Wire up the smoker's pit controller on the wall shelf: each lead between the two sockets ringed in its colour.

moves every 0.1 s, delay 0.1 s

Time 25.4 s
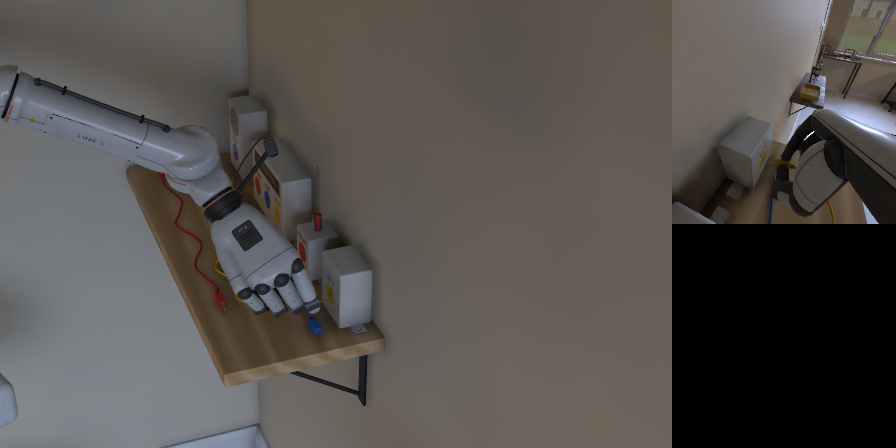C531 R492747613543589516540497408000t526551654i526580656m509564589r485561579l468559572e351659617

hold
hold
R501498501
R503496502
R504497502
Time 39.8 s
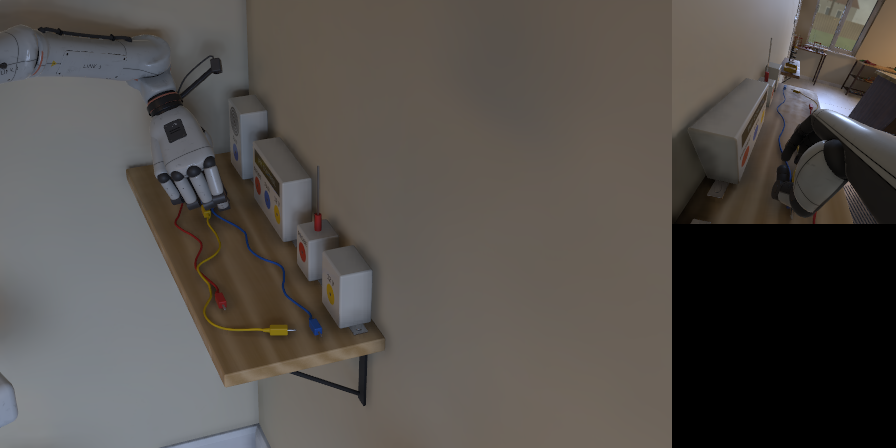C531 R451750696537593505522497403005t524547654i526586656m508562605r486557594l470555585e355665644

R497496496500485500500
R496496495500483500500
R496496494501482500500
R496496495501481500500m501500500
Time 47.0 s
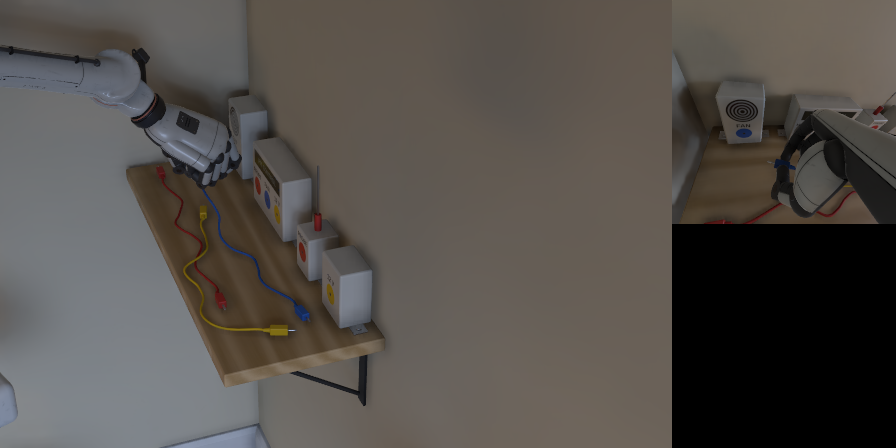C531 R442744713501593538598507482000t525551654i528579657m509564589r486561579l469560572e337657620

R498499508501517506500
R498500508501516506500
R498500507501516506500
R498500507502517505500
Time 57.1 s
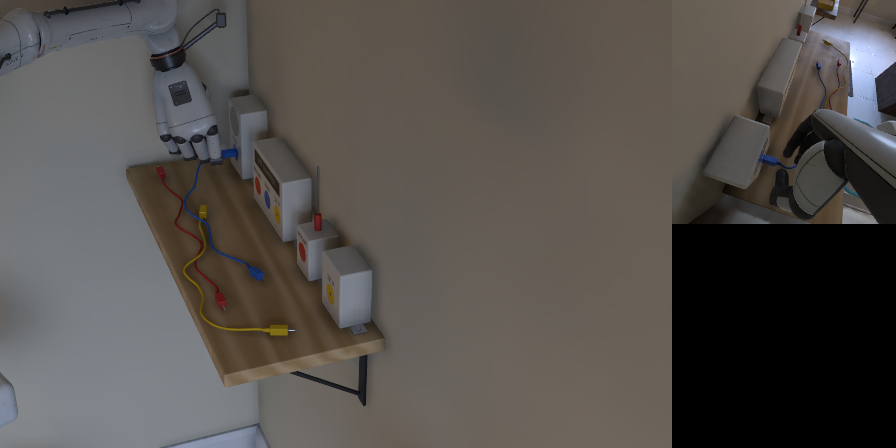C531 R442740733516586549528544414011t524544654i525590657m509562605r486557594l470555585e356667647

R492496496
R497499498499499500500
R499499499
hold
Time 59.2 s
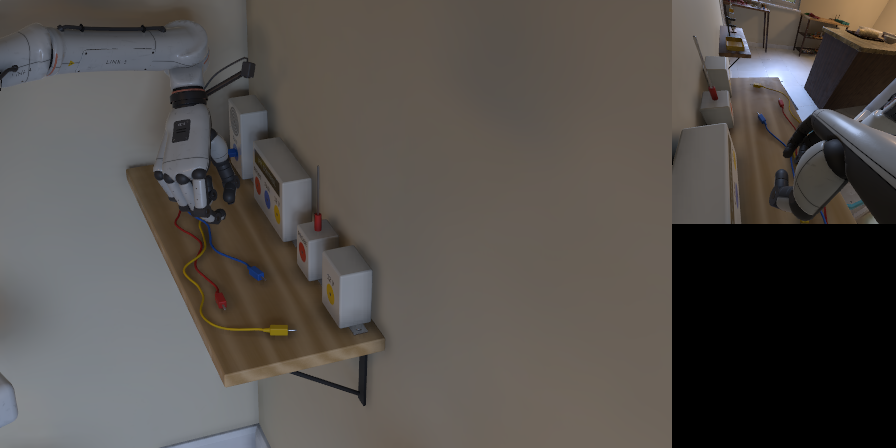C531 R456745674537593498466512407012t524543654i525590657m509562605r486557594l470555585e363667641

R510504458492515503500
R510504461492515503500
R508504466493513502500
R506503475495509501500
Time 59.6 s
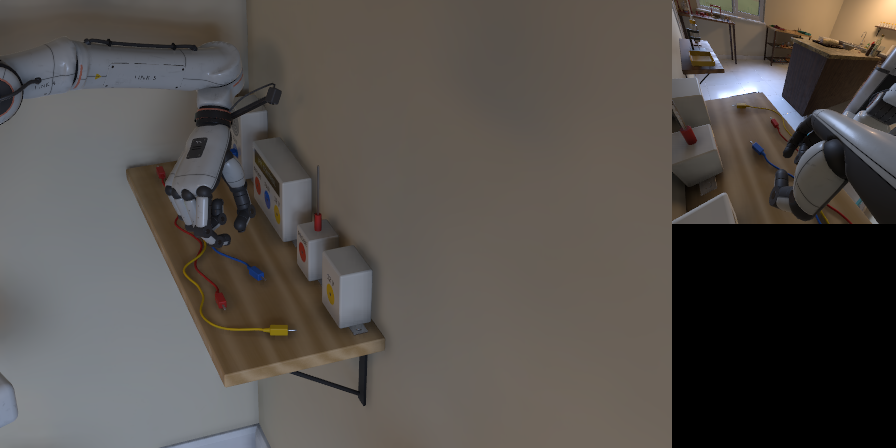C531 R460747658532593483448502415012t524543654i525590657m509562605r486557594l470555585e370670641

R503501485497505501500
R500500494
hold
hold
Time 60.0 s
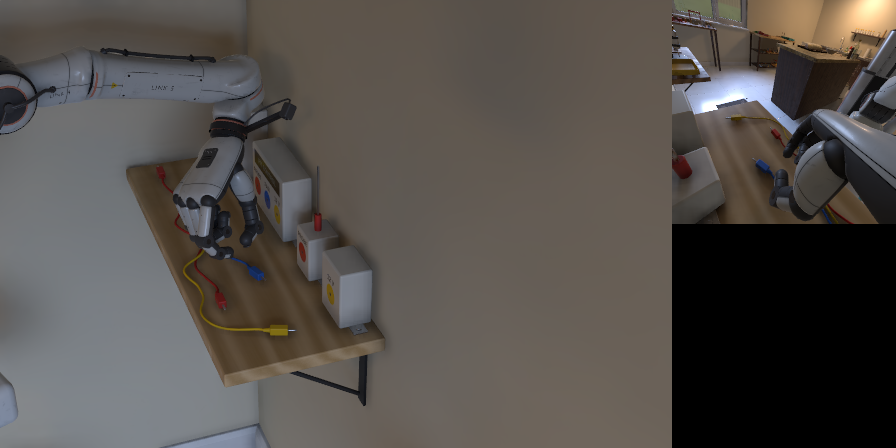C531 R462748651528593476441497420012t524543654i525590657m509562605r486557594l470555585e374673641

hold
hold
R503501496500499500500
R507503493500497500500
R512507490500495500500
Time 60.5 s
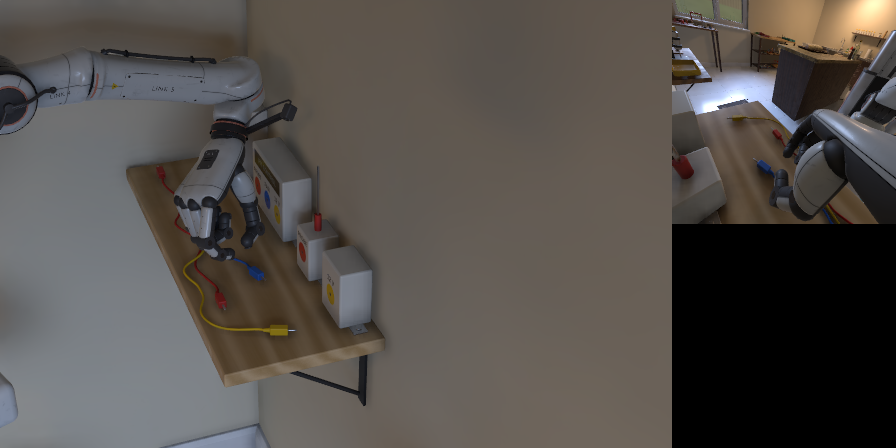C531 R464748649529593476442497418012t524543654i525590657m509562605r486557594l470555585e374673641

R513509489500495500500
R510509491500496500500
R506509493500497499500
R502509497
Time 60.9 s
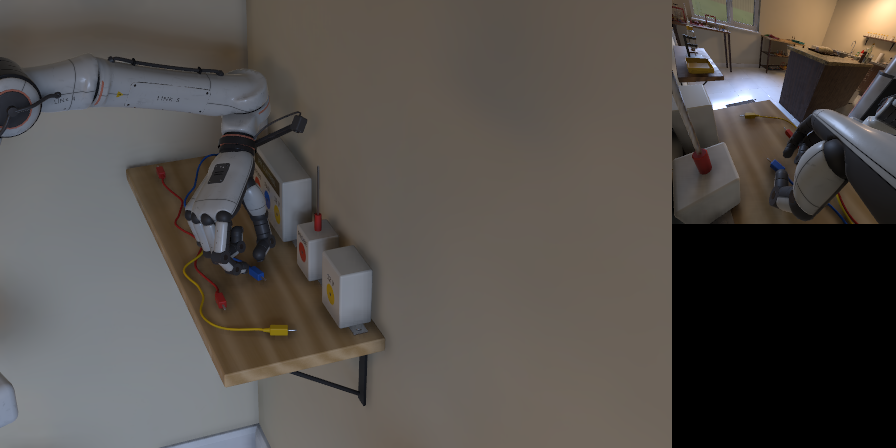C531 R469753646530593478448497415012t524543654i525590657m509562605r486557594l470555585e376673640

R500509499
R499507500
R499504500
hold
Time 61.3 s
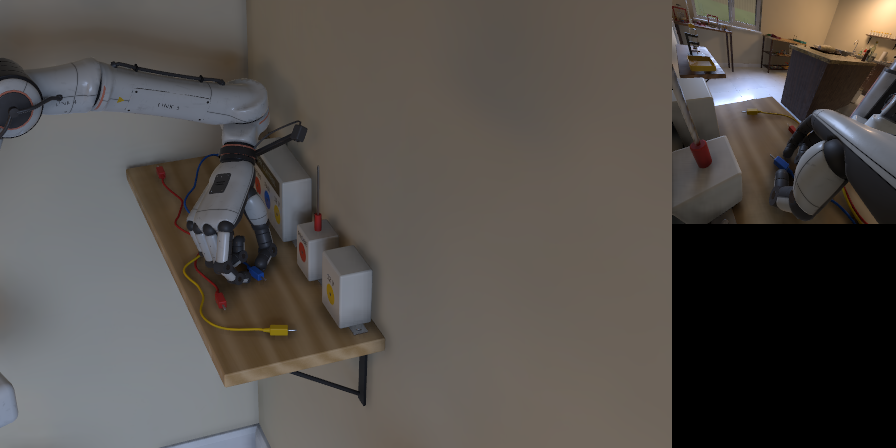C531 R469756646531592478448497415011t524543654i525590657m509562605r486557594l470555585e376674640

Rt500499501
hold
Ri500500499
Rt500502501i501496500
Rt500504501i501495500
Ri501495500
Rt499503500i500494500
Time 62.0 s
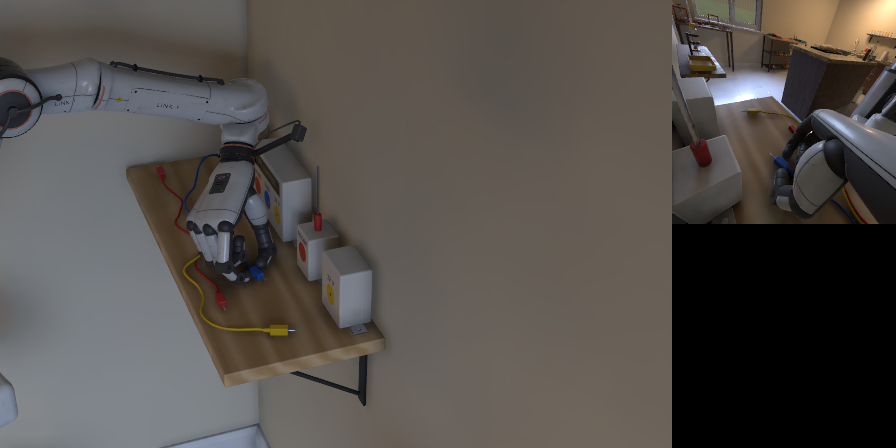C531 R469756646531592478448497415007t525546655i525586657m509562605r486557594l470555585e376674640

Rt499503500i500495500
Ri500495500
Rt500499500i500499499
Rt500501499i501497498m500500499r500500499l500500499
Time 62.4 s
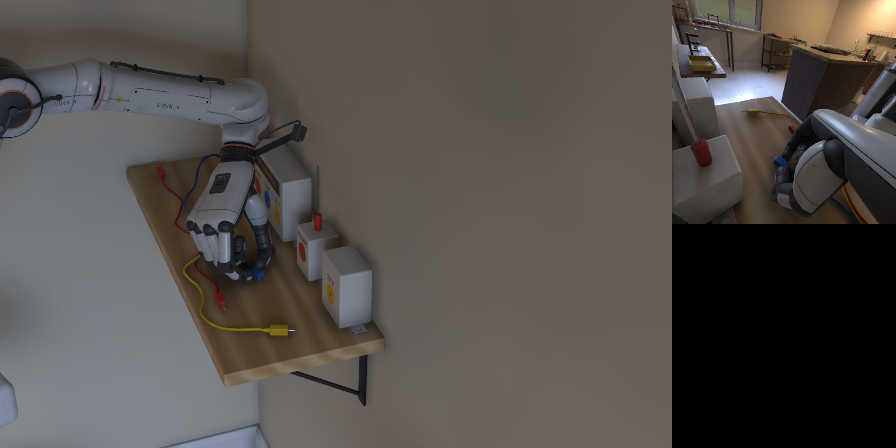C531 R469756646531592478448497415002t525548655i525582658m509562605r486557594l470555585e376674640

Rt500504498i501494497m500500496r500500496l501500496
Rt500506498i501493497m500500495
Rm500500495r500500496l501501496
Rt501507498i501494498m500500495r500500496l501501496
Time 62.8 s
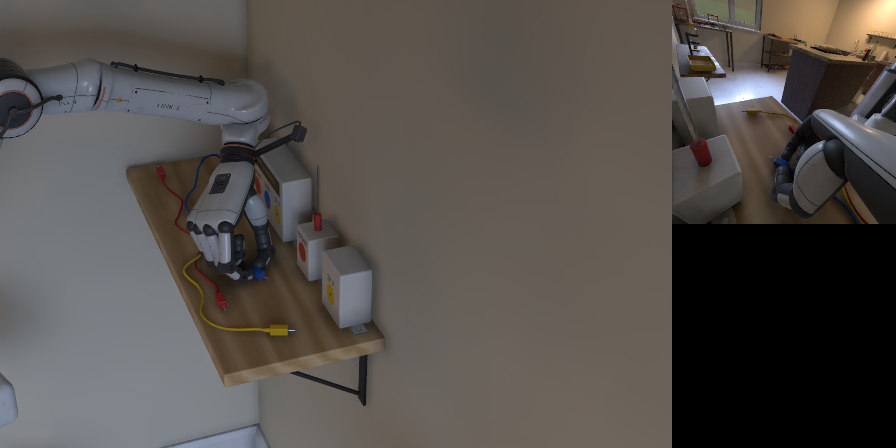C531 R469756646531593478448497415000t525549654i526579656m509562600r486557590l470555581e376674640

Rt501507498m500500496r500500496
Rt501507498m500500496r500501496l500501497
Rt501508498i501493497m500500496r500501496l500501497
Rt501509497i502491496m500500496r499501496l500501497
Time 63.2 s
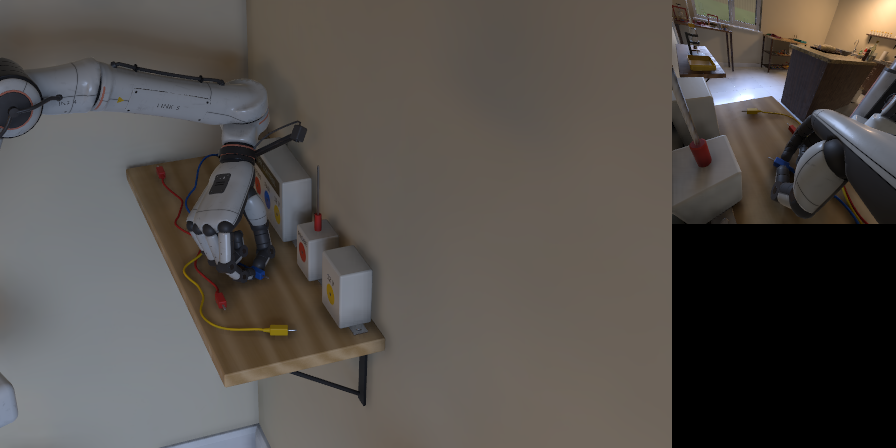C531 R469756646531593478448497415000t525549654i526579657m509562595r486557585l470557576e376674640

R499497499t502514494i503487493m500501497r499501497l500501498
R498493499t502516493i503485492m500501497r499502498l500501498
R497487501500498500500t503515494i502486493m500502498r500502498l500501498
R496482504500496500500t502510496i500490495m500501498r500502498l500501498
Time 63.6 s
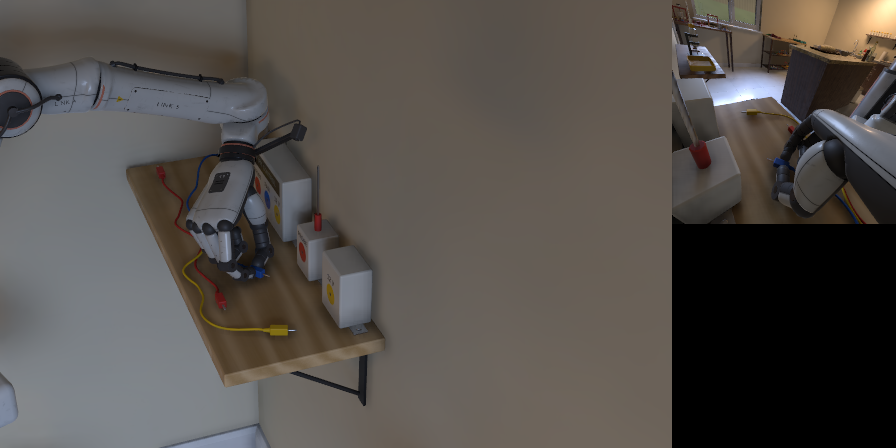C531 R468754646531593478448497415000t524550654i527579657m509563590r486559581l469558573e375673640

R495479511500491500500t502507497i500493496r500502498
R494481518500487500500
R493485523500484500500t503508497i502492496
R494490525500482500500t503510496i502490495
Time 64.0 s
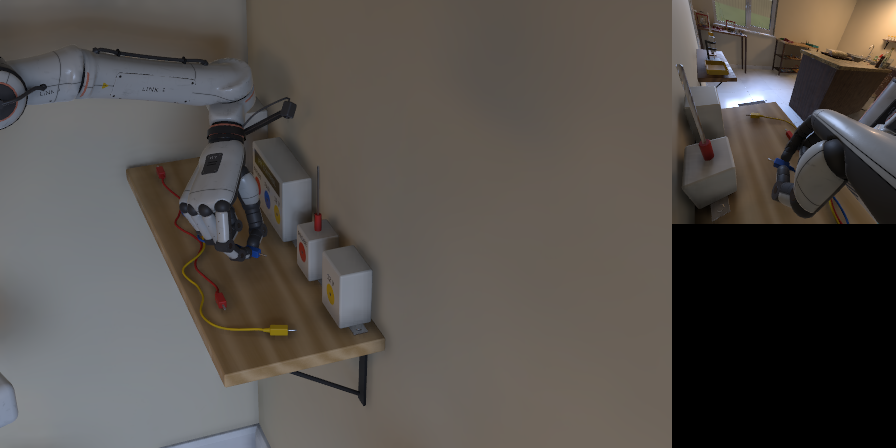C531 R466746652534593483462497407000t524550654i526579657m509564589r486561579l469559572e368669639

R494495526500481500500t503512495i502489494
R493497527500481500500t503513494i502487493
R493499526500481500500t503515493i503486492
R494499525501481500500t503517493i503484491
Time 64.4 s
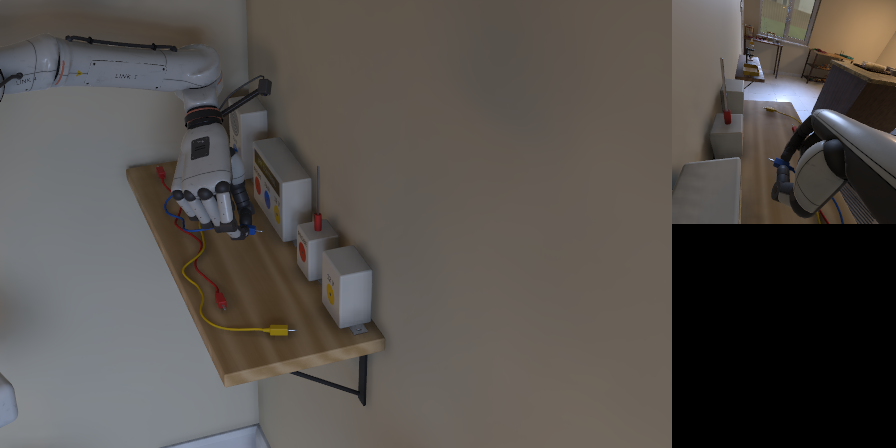C531 R463744664537593493490496401000t524550654i526579657m509564589r486561579l469559572e360665638

R494499526501481500500
R494500526501481500500
R494502526501481499500t504516492
R496502524501483499500
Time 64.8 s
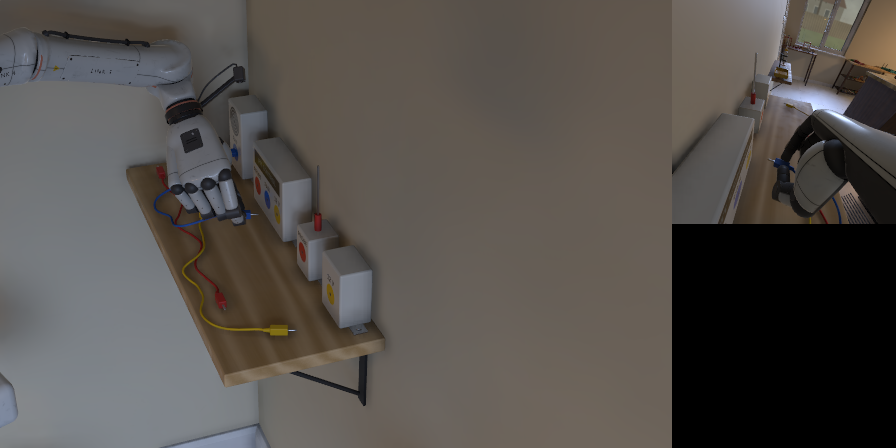C531 R461745675537593502516496401000t523550654i526579657m509564589r486561579l469559572e355663637

R499503520501487500500
R503503514501490500500
R504502508
R504500503
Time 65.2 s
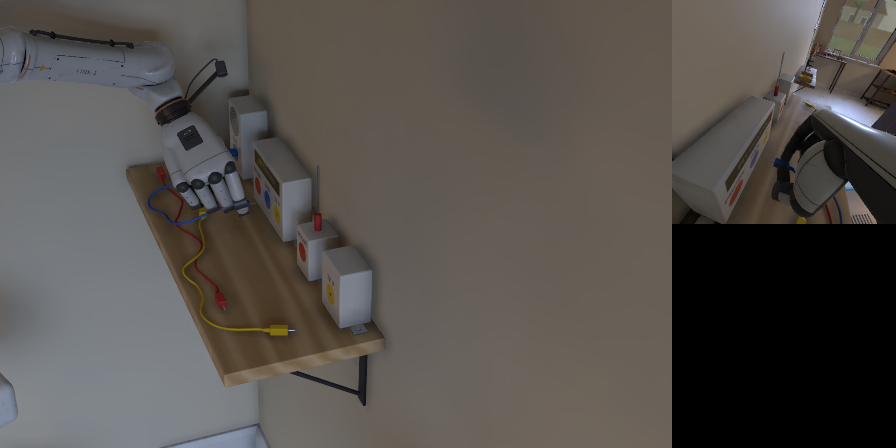C531 R461747685536593511537496407000t524550654i526579657m509564589r486561579l469559572e352662636

R503500500500500500500t504515494i503486492
Rt504510496i502490495m500501499
R499499499t503507497i501493496
hold
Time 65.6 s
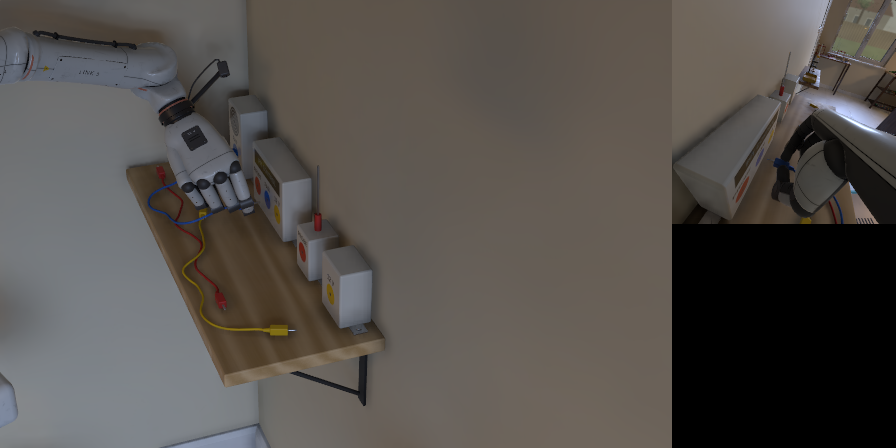C531 R462747686536593511537496407000t524550654i526579657m509564588r486561579l469559572e353662637

Rm500500501
hold
hold
R502499502
R504499504
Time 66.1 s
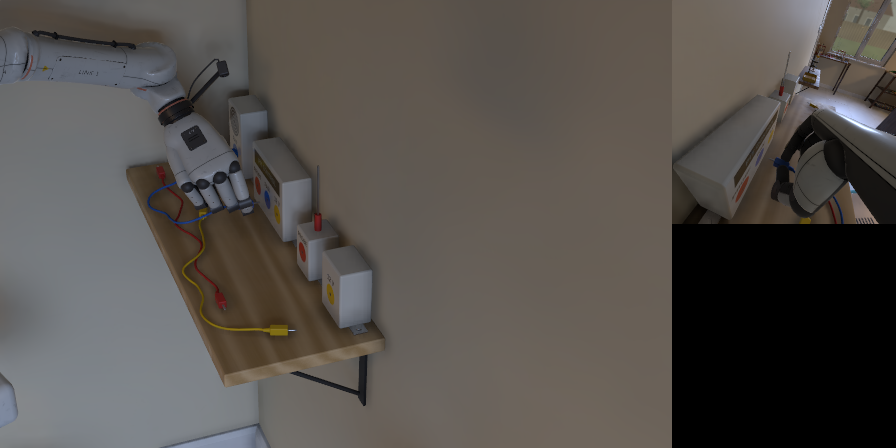C531 R462747686536593511537496407001t525550654i526579657m509565589r486561579l469559572e353663637

R504499504
R503499502
R503499500
R504499500
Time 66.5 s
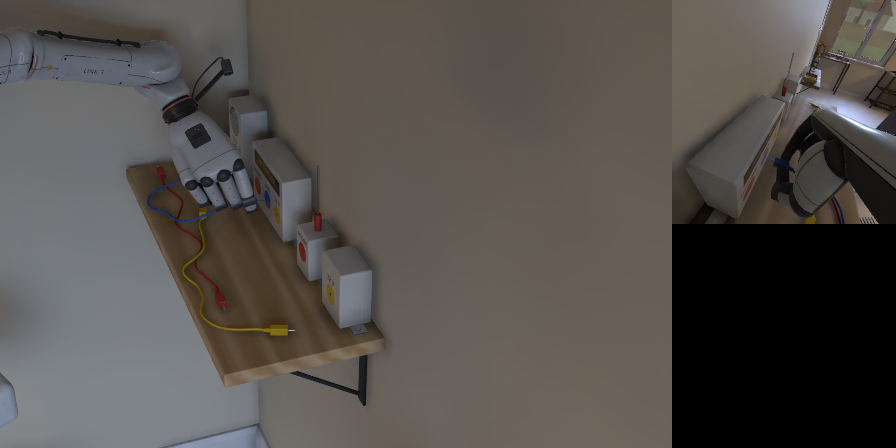C531 R463747688536593511537496407001t525550654i526579657m509565589r486561579l469559572e355663638

R504499501
R503499501
R502499500
R502499500
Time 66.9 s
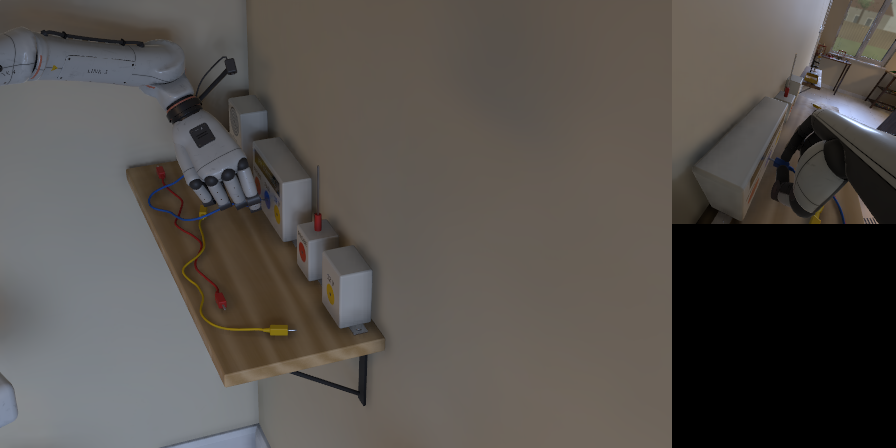C531 R465747689536593511537496407001t525550654i526579657m509565589r486561579l469559572e356664639

hold
R501499499t503509496i502491495
Rt503511496i502489495
Rt503513495i502488494
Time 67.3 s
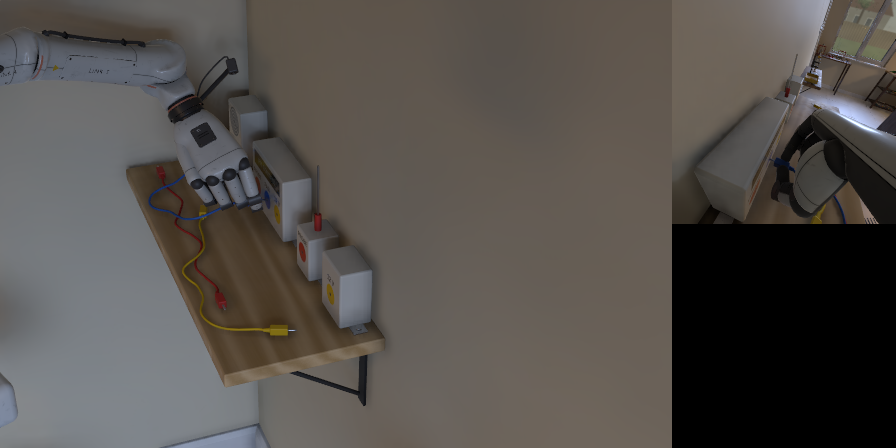C531 R465747689536593511537496407000t525550654i526579657m509565589r486561579l469559572e356664639

R501499500501499500500t504517493i503484491m500499501r499500500l500500501
R501500499501497499500t505525487i505477485r499500501
R502500498501495498500t506526486i506475484
R502500498501496498500t506527485i506474483l501500500
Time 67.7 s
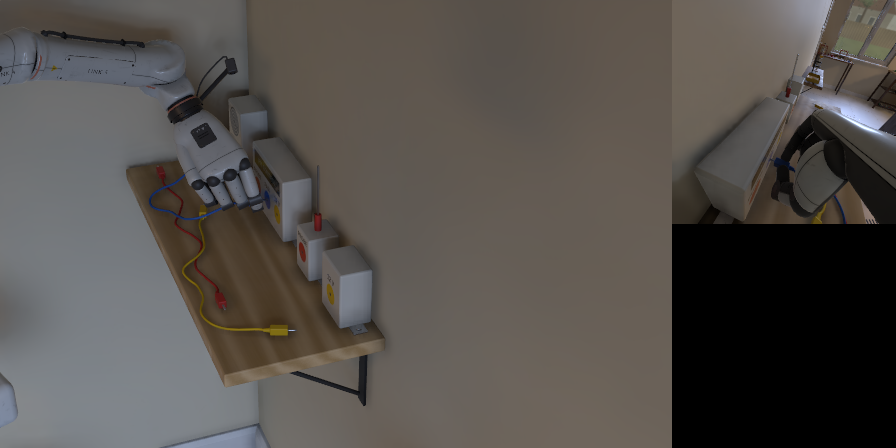C531 R466747689537592513540497408000t524551654i526579657m509564590r485561580l468559573e355663638

Rm500500499r500501499
R502500500
hold
hold
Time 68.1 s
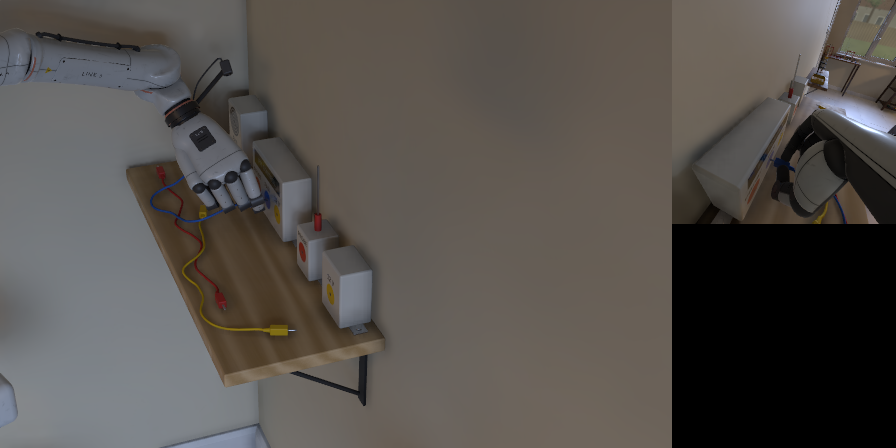C531 R466747688538591514542497409000t524551654i526579657m509564589r485561580l469559572e354663637

R503499501
R504499502500504500500
R505500502500508500500
R505501502500509500500
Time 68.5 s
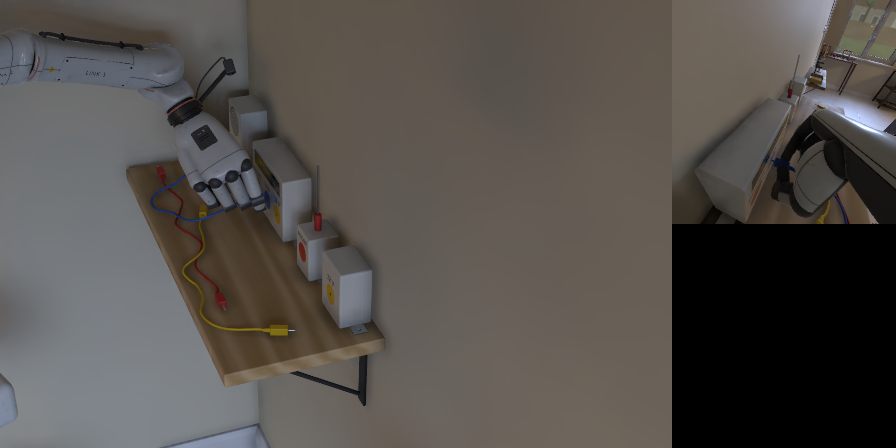C531 R467747689539591512537497407000t524551654i526579657m509564589r485561580l469559572e356664639

R505500502500509500500
R506500502500508500500
R508500502499506500500
R508501502
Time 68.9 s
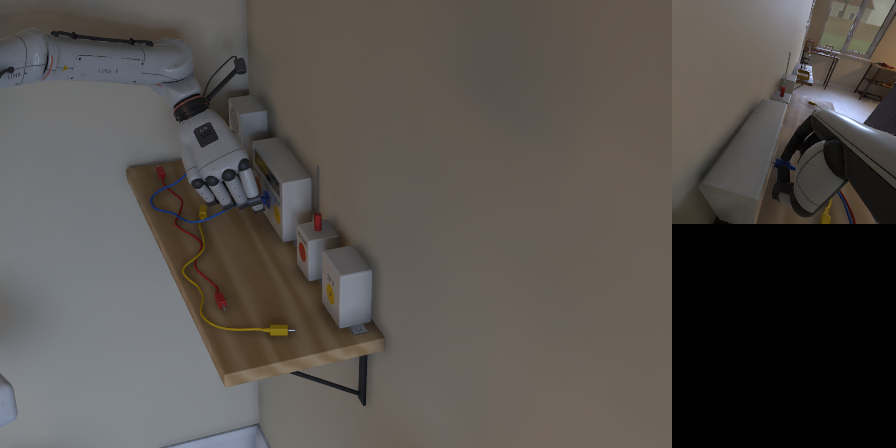C531 R468747689540592507525497403000t523551654i526579657m509564589r485561580l469559572e360667644

R507500502
R507499502t505525487
hold
R504498501500500500500
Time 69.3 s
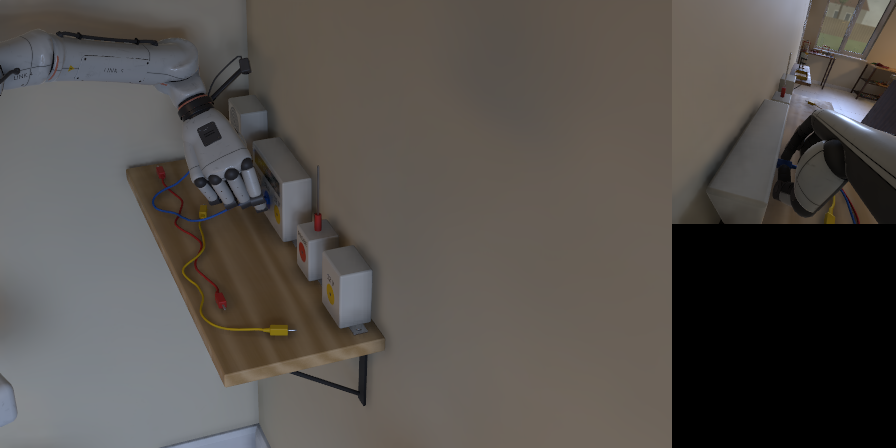C531 R469747690540592507525496403000t523552653i526579657m509564589r485561580l469559572e361668645

hold
R502498500
R500498499
hold
hold
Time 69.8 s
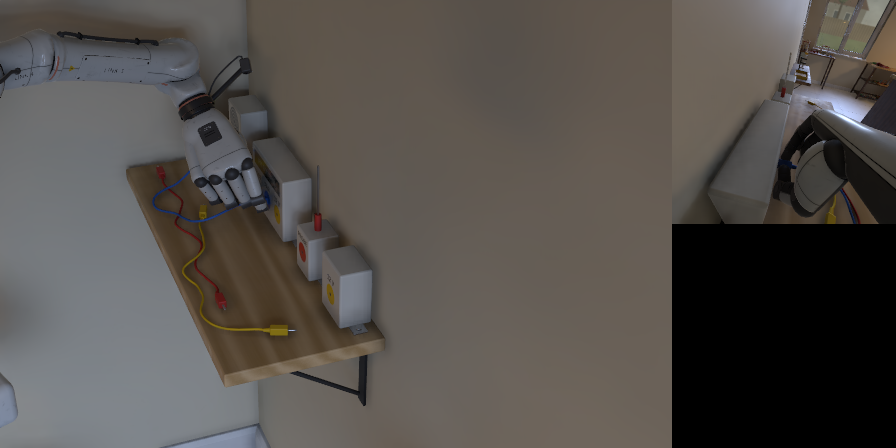C531 R469747690540591507525496403000t523552654i526579658m509564589r485561580l469559572e361667644

Rt504520490i504479487
Rt501507497i501492496
Rt500499500i499500500
R500499500t500499500i499501500
Rt501498500i500502500
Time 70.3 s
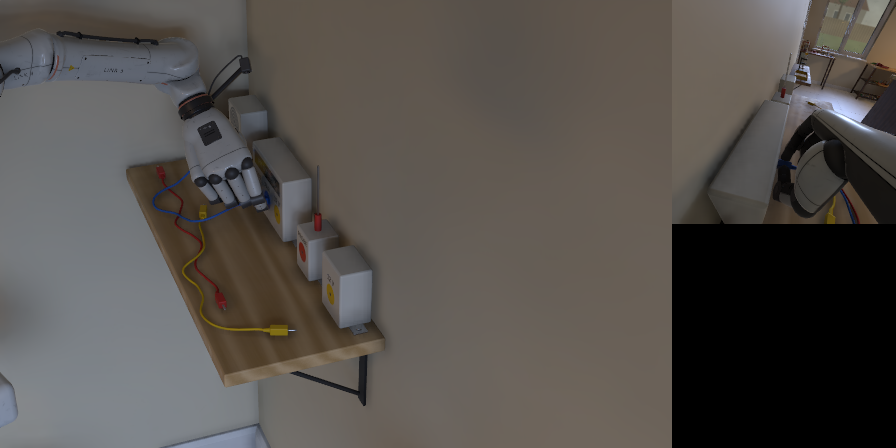C531 R469747690540591507525496403001t522550654i525581658m509564589r485561580l469559572e361667644

Rt501498500i500502500
Rt500494500i499506499m500499503r500499502l500499502
Rt501493500i499510498m500499508r500500505l500500504
Rt501496501i499506499m500498510r500499506l501497507
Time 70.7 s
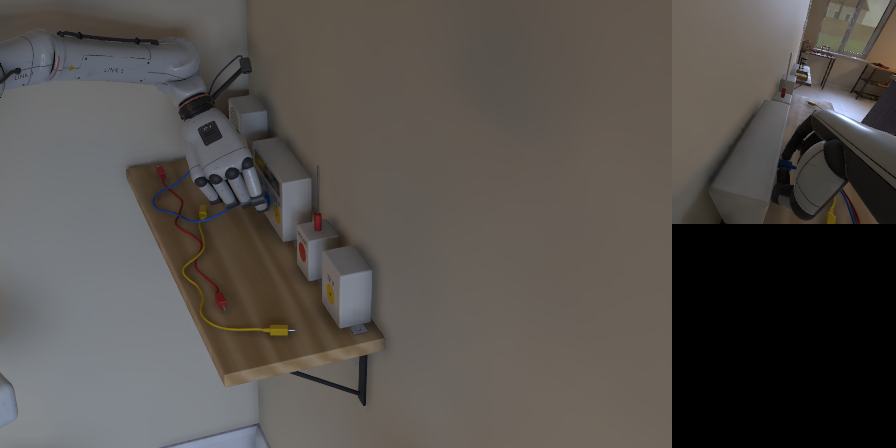C531 R469747690540591507525496403009t523544654i525588657m509562593r486561582l468559574e361667645

Rm499499510r500499504l501499504
Rt501501500i500499500m499500508r500496506l502497505
Rm500500503r500497505l501498504
R499499499m500501503r500498505l501498504
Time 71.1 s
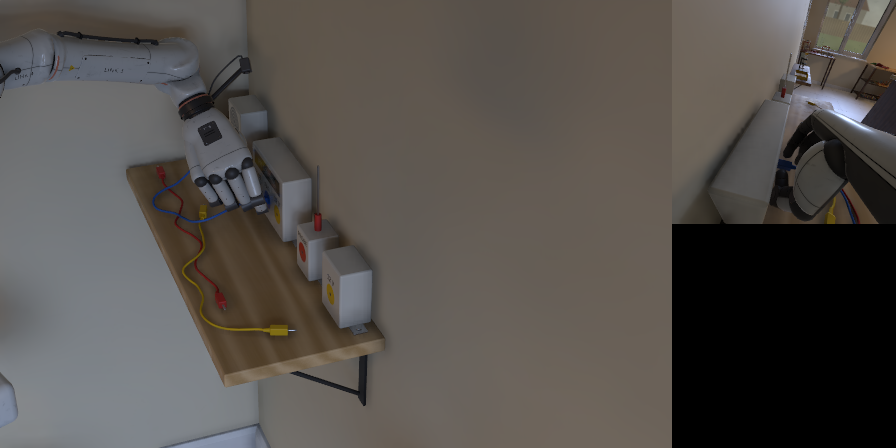C531 R469747690540591507525496403011t524544654i525590657m509561603r486558589l470556581e361667644

Rr500500503l500500502
R498499498r500500503l500501502
R497497498m500500501
R497494498
